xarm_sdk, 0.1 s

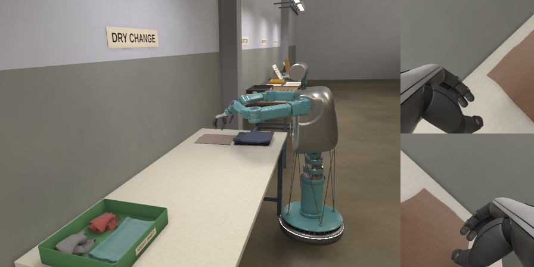R 686 -92 953, 17 0 -98, 98 0 17, 27, tips 15 26 124, 21 68 125, 4 68 125. L 685 126 952, 17 0 -99, -99 0 -17, 27, tips 15 -25 124, 21 -67 125, 4 -68 125. Base. Camera -46 2305 1539, 36 -89 -26, -93 -37 -5
right.set_servo_cartesian([686.2, -91.9, 953.1, 170.0, -0.2, 90.1])
right.set_gripper_position(242)
right.move_thumb(15.0, 25.5, 124.2)
right.move_index(21.1, 67.9, 125.4)
right.move_middle(4.0, 67.9, 125.3)
left.set_servo_cartesian([685.2, 125.8, 952.3, -170.1, -0.1, -89.9])
left.set_gripper_position(243)
left.move_thumb(15.1, -25.2, 124.4)
left.move_index(21.0, -67.5, 125.0)
left.move_middle(4.1, -67.8, 125.1)
base.move(0.0, 0.0, 0.0)

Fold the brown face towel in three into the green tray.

right.set_servo_cartesian([686.0, -91.1, 953.3, 170.0, -0.2, 90.1])
right.set_gripper_position(245)
right.move_thumb(15.1, 25.3, 124.5)
right.move_index(21.1, 68.2, 125.5)
right.move_middle(4.0, 68.6, 125.1)
left.set_servo_cartesian([685.2, 126.3, 952.2, -170.1, -0.1, -89.9])
left.set_gripper_position(241)
left.move_thumb(15.2, -25.3, 124.5)
left.move_index(21.0, -67.4, 125.0)
left.move_middle(4.1, -68.1, 124.8)
base.move(-0.3, -28.5, 0.0)
